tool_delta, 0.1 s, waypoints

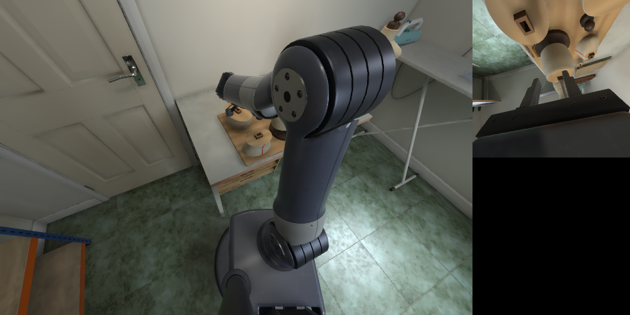R 123 454 500, 64 70 33, -45 -1 89, 46. Base. Camera 664, 0 85 53, 100 0 0

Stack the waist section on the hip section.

R577479476503500500500
